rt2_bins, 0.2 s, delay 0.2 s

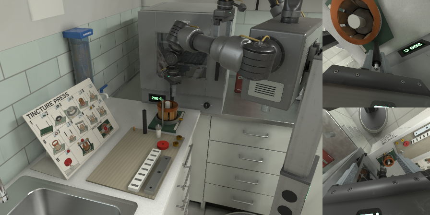R 317 -21 1386, 0 0 -100, 0 100 0, 110. L 583 -28 1039, 0 0 -100, 90 -43 0, 19. Base. Camera -175 1094 1650, 53 -71 -46, -80 -60 0

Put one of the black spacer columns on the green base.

0 128 128 128 128 128 128 0 128 128 127 128 128 128 171 128 128 128
